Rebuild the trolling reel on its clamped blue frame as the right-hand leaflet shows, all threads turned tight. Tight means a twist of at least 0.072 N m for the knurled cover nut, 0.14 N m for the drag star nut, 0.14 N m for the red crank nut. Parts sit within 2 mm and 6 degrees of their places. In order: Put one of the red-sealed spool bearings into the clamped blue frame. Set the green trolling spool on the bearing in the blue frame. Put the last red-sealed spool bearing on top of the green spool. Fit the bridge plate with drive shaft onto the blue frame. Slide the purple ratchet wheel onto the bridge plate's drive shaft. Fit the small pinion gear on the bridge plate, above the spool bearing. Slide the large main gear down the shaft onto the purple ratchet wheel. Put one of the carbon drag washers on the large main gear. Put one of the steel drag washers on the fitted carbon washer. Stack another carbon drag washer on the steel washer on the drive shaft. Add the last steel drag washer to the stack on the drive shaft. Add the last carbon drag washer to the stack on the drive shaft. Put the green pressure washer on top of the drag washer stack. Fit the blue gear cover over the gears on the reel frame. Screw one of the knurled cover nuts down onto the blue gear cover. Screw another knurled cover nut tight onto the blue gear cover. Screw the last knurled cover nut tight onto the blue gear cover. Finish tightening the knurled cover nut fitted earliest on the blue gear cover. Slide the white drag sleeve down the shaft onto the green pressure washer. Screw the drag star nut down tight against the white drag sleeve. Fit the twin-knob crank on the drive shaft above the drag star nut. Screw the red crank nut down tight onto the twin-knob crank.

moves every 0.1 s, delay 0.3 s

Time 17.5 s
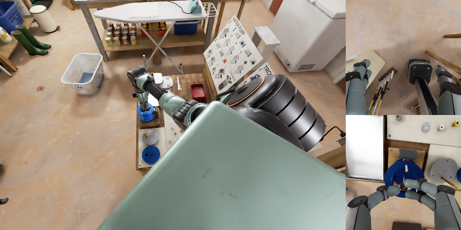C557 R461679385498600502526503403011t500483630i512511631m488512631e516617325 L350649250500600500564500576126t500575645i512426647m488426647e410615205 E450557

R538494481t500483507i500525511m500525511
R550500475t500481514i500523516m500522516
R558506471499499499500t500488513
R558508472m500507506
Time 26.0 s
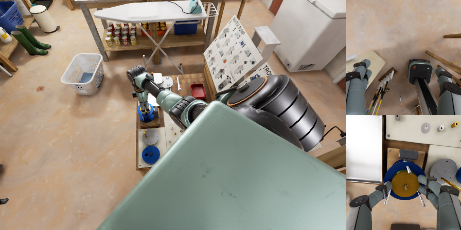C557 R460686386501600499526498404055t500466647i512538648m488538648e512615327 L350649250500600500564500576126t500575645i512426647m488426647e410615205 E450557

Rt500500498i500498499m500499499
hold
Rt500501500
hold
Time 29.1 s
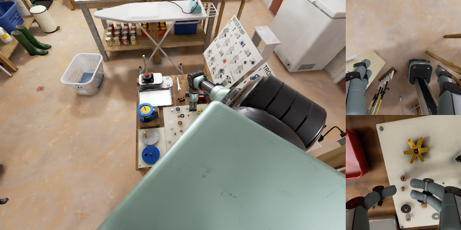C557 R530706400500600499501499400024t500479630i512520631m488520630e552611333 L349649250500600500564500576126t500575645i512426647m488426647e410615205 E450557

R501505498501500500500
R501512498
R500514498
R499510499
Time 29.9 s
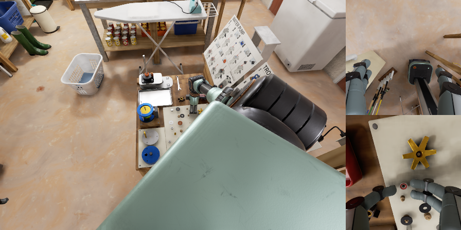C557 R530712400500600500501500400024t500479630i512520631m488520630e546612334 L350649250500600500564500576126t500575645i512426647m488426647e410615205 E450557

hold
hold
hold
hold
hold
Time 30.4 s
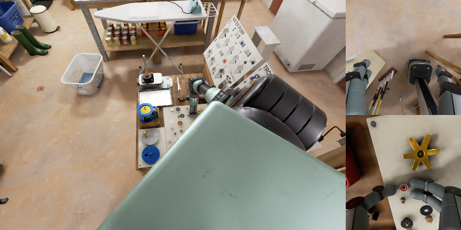C557 R530713400500600500501500400024t500479630i512520631m488520630e546612334 L350649250500600500564500576126t500575645i512426647m488426647e410615205 E450557

hold
Rt500505500i500495500m500495500
hold
Ri500495500m500495500
Rt500503500i500495500m500495500
Rt500503500i500495500m500495500
Rt500503500i500495500m500495500
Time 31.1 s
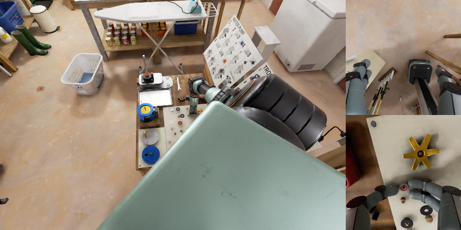C557 R530713400500600500501500400014t500484630i512515631m488515631e546612334 L350649250500600500564500576126t500575645i512426647m488426647e410615205 E450557

Rt500504500i500495500m500495500
Rt500504500i500495500m500495500
Rt500499500i500499500m500499500
Rt500501498i500498498m500498498
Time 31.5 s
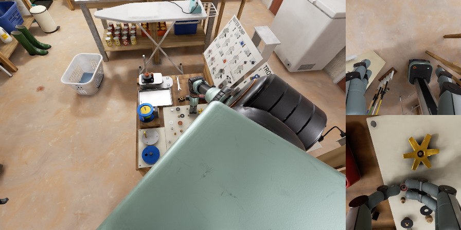C557 R530713400500600500501500400006t500487630i512510631m488510631e546612334 L350649250500600500564500576126t500575645i512426647m488426647e410615205 E450557

hold
Rt500503499i500497499m500498499
R500495499
R500488498
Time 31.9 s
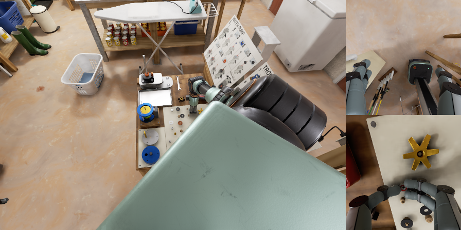C557 R530713400500600500501500400005t500487629i512509631m488509631e546612334 L350649251500600500564500576126t500575645i512426647m488426647e410615205 E450557

R498477498500499500500
R495466497500498500500
R486458495500497500500
R475454492500496500500
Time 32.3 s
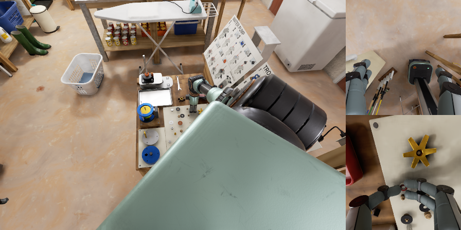C557 R529707400500600500502500400005t500487630i512509632m488509631e551612333 L350649250500600500564500576126t500575645i512426647m488426647e410615205 E450557

R464455490500495500500
R456460489500495500500
R450466488499495500500
R448472487499494500500
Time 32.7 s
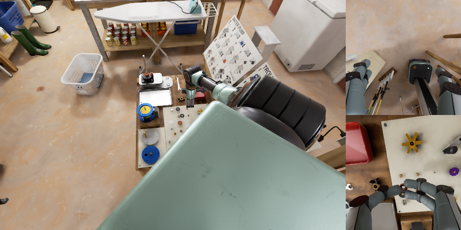C557 R519691398500600501508501400005t500487630i512509632m488509631e559610331 L349649251500600500564500576126t500575645i512426647m488426647e409615205 E450557

R447477487500494500500
R445481486500494500500
R443484485500494500500
R442488486500494500500
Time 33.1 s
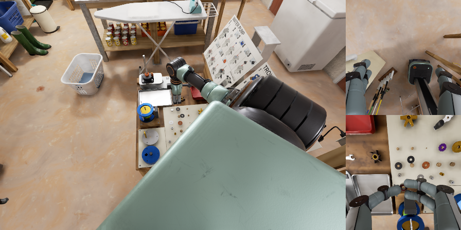C557 R498679393500600501516501401005t500487630i512509632m488509631e549614331 L350649251500600500564500576126t500575645i512426647m488426647e410615205 E450557

R444494486500495500500
R446500487500496500500
R456505488500497500500
R472509492
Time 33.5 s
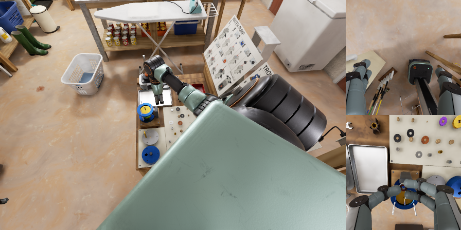C557 R474674388500600500524500403005t500487630i512509632m488509631e528618328 L350649251500600500564500576126t500575645i512426647m488426647e410615205 E450557

R486509495
R497504498
hold
hold
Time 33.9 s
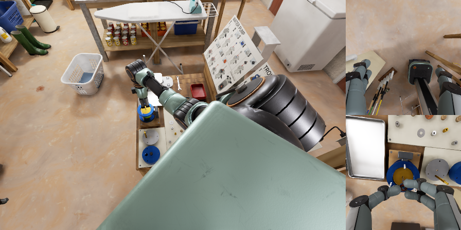C557 R461678384501600500526500404005t500487630i512509632m488509631e515617325 L350649250500600500564500576126t500575645i512426647m488426647e411615205 E450557

hold
hold
hold
R501500500
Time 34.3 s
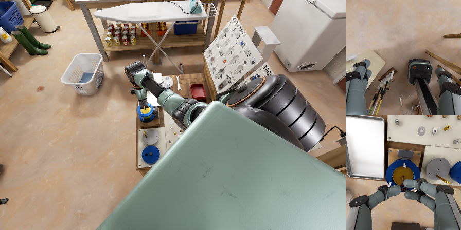C557 R460678384500600500526500403005t500487630i512509632m488509631e514617325 L350649250500600500564500577126t500575645i512426647m488426647e410615205 E450557

hold
hold
hold
R502507499502500500500
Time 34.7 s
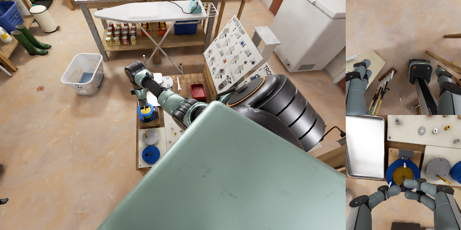C557 R460678384500600500526500403005t500487630i512509632m488509631e514617325 L350649250500600500564500576126t500575645i512426647m488426647e410615205 E450557

R502515499504500500500
R501517499
R501514499502500500500i500497498
R501514500
R502517499
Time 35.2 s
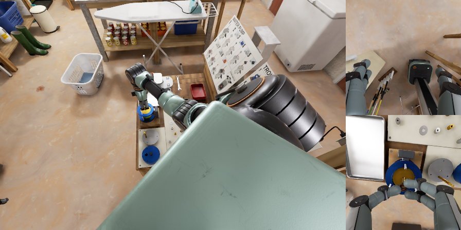C557 R461682384500600503526503404005t500487630i512509632m488509631e514618324 L350649250500600500564500576126t500575645i512426647m488426647e410615205 E450557

R501511499
hold
R501499499
hold
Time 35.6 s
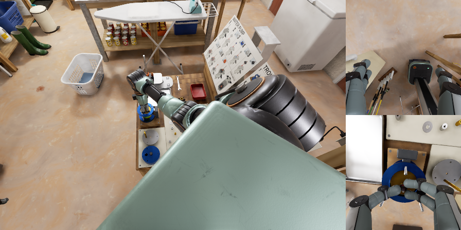C557 R461689384500600504526504404005t500487630i512509631m488509631e513618323 L350649250500600500564500576126t500575645i512426647m488426647e410615205 E450557

Rt500502499i500498498
R501498500t500501500i500499500m500499500
R501496500t500499500i500501500m500501500
R501487500t500498500i500502500m500503500
R501477499t500496500i500504500m500504500
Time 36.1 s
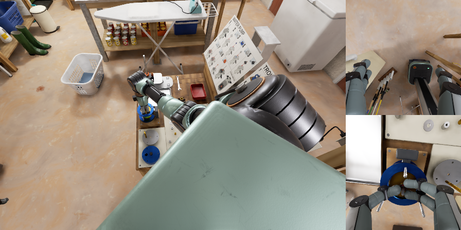C557 R461690384500600505526504404005t500487630i512509631m488509631e513618323 L350649250500600500564500576126t500575645i512426647m488426647e410615205 E450557

R501471497500501500500t500492500i500510500m500509500
R503472493500504500500t500485499i500515499m500515499
R505476481499511500500t500482502i500521504m500521504
R508482468499519501500t500482510i500526515m500526515
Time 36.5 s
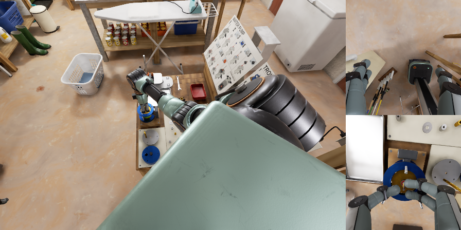C557 R461683384500600505526504404011t500484630i512512631m488512631e515618323 L350649250500600500564500576126t500575645i512426647m488426647e410615205 E450557

R510490459498526501500t500477515i500528515m500528515
R511498455498531501500t500472512i500527509m500526509
R510508455498533501500t500480505i500515502m500514502
R510516458498532501500i500510500m500510500
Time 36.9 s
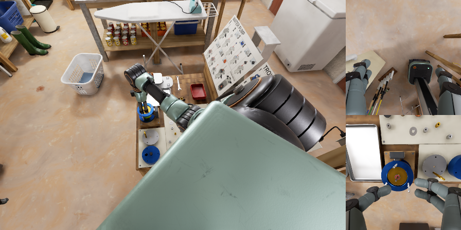C557 R463675375500600504506504400058t500463637i512538642m488538641e522623316 L350649250500600500564500576126t500575645i512426647m488426647e410615204 E450557

R508524465498530501500t500496499m500505500
R507531471498528500500
R505531481499521500500t500499500
R503525490499513500500
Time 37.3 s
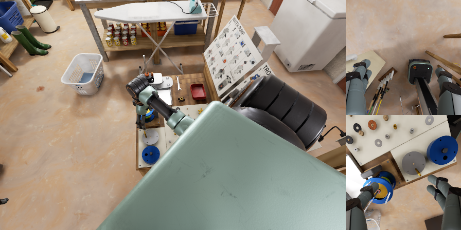C557 R467679358500600502461501408102t500439645i512559647m488559646e528629304 L350649251500600500564500576126t500575645i512426647m488426647e410615205 E450557

R502513497500506500500
hold
hold
hold
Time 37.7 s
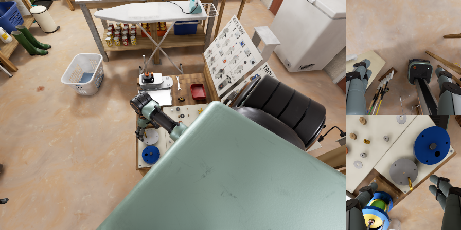C557 R468691351500600500438500421105t500438645i512560647m488561646e528630299 L350649251500600500564500576126t500575645i512426647m488426647e410615205 E450557

R501509500
R501519500
R501523499
R501523499
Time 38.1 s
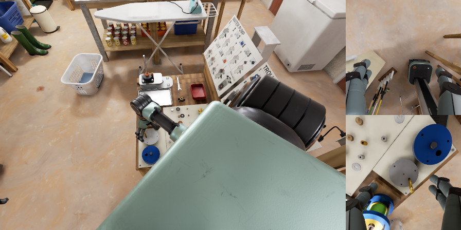C557 R468691351500600500438500422105t500438645i512561647m488561646e528630298 L350649251500600500564500576126t500575645i512426647m488426647e410615205 E450557

R501524499
R501522499500501501500
R500517499
R501512500
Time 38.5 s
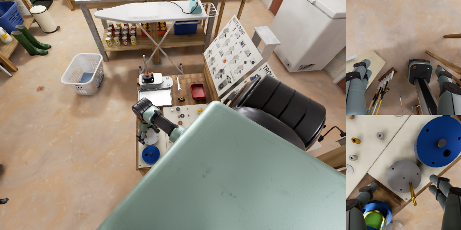C557 R468703351500600500438500422105t500438645i512561647m488561646e527630298 L350649251500600500564500576126t500575645i512426647m488426647e410615205 E450557

R501507500
R501503500
hold
hold
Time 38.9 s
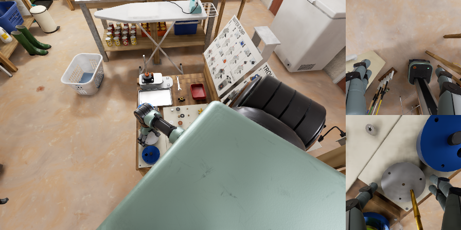C557 R468708351500600500437500422105t500438645i512561647m488561646e526630299 L350649251500600500564500576126t500575645i512426647m488426647e410615205 E450557

R501500499
hold
Rt500505500i500496500m500495500
Rt500513500i500488500m500487500
Ri500488500
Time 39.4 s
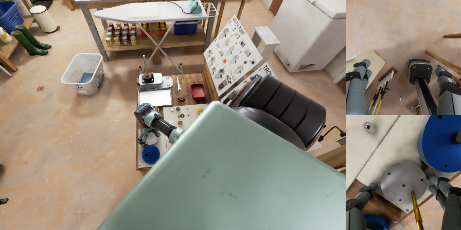C557 R468709351499600500437500422105t500438645i512561647m488561646e526630299 L350649251500600500564500576126t500575645i512426647m488426647e410615205 E450557

Rt500508500i500495500m500495500
Rt500496500i500499500
Rt500501501i500496500m500495500
Rt500507502i500492501m500491501
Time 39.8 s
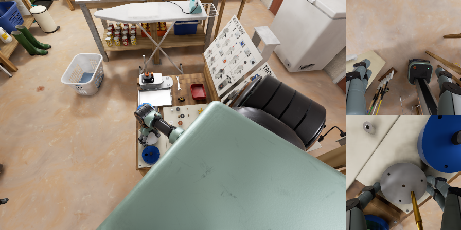C557 R468709351499600500437500422089t500446645i512552646m488553646e526630299 L350649251500600500564500576126t500575645i512426647m488426647e410615205 E450557

Rt500510501
Rt500513500i500490500m500489500
Rt500513500
R501498500
R501491500t500512500
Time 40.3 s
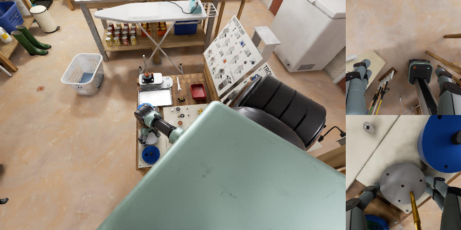C557 R468709351500600500437500422087t500445646i512550647m488550647e526630299 L350649251500600500564500576126t500575645i512426647m488426647e410615205 E450557

R501483500
R500470501
R500459503
R499450508
R497444514
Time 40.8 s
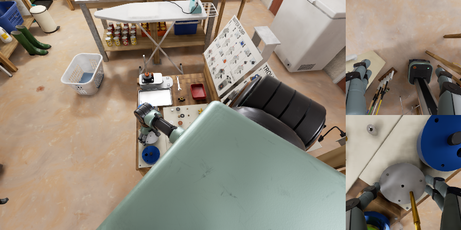C557 R468705351500600500437500422088t500445646i512550647m488550647e527630298 L350649251500600500564500576126t500575645i512426647m488426647e410615205 E450557

R495445524
R493450532
R491463540499500499500
R489474547
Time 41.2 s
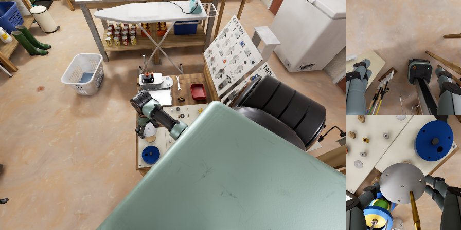C557 R467683355499600500437500422087t500445646i512550647m488550647e527629305 L350649251500600500564500576126t500575645i512426647m488426647e410615205 E450557

R489490548
R491503543
R494513530
R497516516
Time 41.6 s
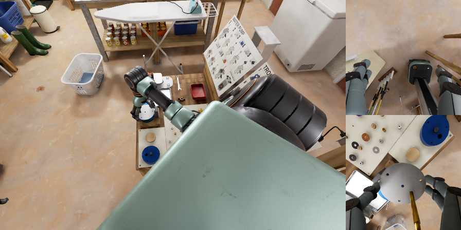C557 R463670373500600499437500422088t500445646i512550647m488550647e519621320 L350649251500600500564500576126t500575645i512426647m488426647e410615205 E450557

R499511505
hold
hold
hold
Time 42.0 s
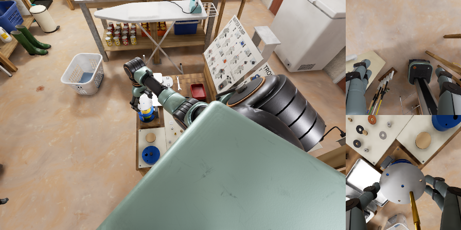C557 R461676384500600499437499422088t500445646i512550647m488550647e515616325 L350649250500600500564500576126t500575645i512426647m488426647e410615204 E450557

R502501498502500501500
R502503498502501502500
R502505498502501502500
R501506499
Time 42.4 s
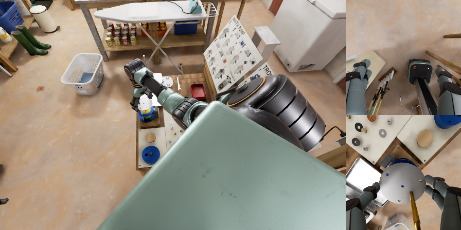C557 R460676384500600500437500422088t500445646i512550647m488550647e515617325 L350649250500600500564500577126t500575645i512426647m488426647e410615205 E450557

R501509499
R501512499
R500514499
R500515499
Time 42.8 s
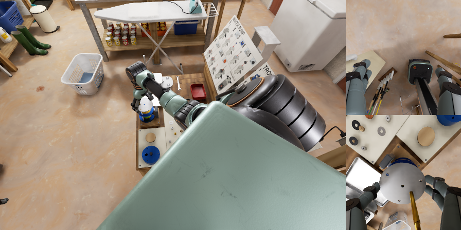C557 R460679384498600502436500423088t500445646i512550647m488550647e516618324 L350649250500600500564500576126t500575645i512426647m488426647e410615205 E450557

R501514499
R501513499
R501508499
hold
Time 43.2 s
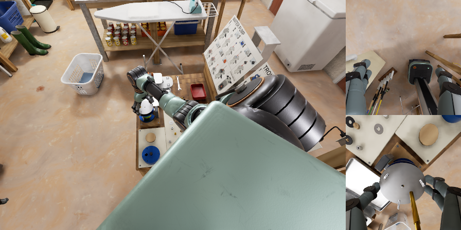C557 R460685384498600502436500423088t500445646i512550647m488550647e515618324 L350649250500600500564500576126t500575645i512426647m488426647e410615205 E450557

hold
Rt500509500i500494500m500493500
R501496499t500503500i500498500m500498500
R501487499500501500500t500499500i500501500m500501500
R501476499500503500500t500498500i500502500m500502500
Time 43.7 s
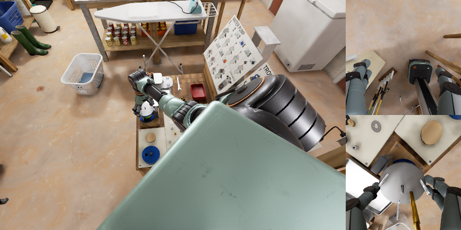C557 R460688384498600502436501423088t500445645i512549647m488550646e514618324 L350649250500600500564500576126t500575645i512426647m488426647e410615205 E450557

R501466499500505500500t500497500i500503500m500503500
R503462499499506500500t500496500i500504500m500504500
R508469497499506500500i500507500m500507500
R517481494499506500500t500499500
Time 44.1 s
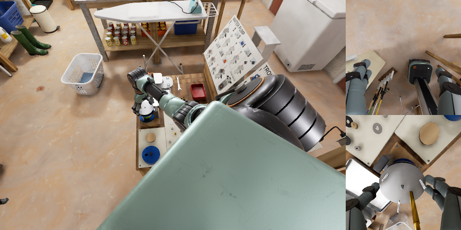C557 R460682384498600502434501425091t500443645i512551647m488551646e516618324 L350649250500600500564500576126t500575645i512426647m488426647e410615204 E450557

R532492489499509500500
R545499486499512500500
R554507483499515500500
R556512483499516500500
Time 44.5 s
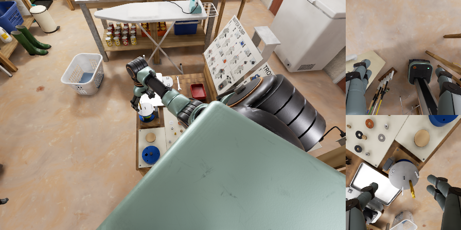C557 R465671382498600502428500431101t500440645i512558647m488558647e525620324 L350649250500600500564500576126t500575645i512426647m488426647e410615205 E450557

R556517482499517499500
R554519483499517499500
R553522483499516500500
R552525483499515500500
